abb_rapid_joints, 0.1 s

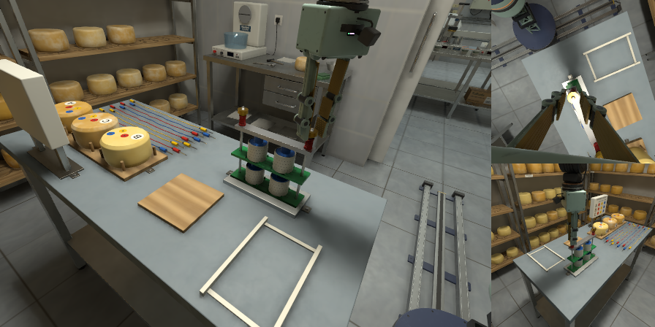R joints -16 27 111 0 41 -133, 689 186 248, 0 0 -100, 52 85 0, 38. Torso joints 164. Base. Camera 529 717 496, 45 -70 -56, -82 -57 6
MoveAbsJ [-15.8,27.3,111.2,0.1,41.3,-132.9], vmax, fine, tool0;
g_MoveTo 38.1;
Set_torso [164.4];
Set_base [0.0,0.0,0.0];

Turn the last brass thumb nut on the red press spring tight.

MoveAbsJ [-15.8,27.4,111.1,0.1,41.4,-153.8], vmax, fine, tool0;
Set_base [0.0,-0.1,0.0];
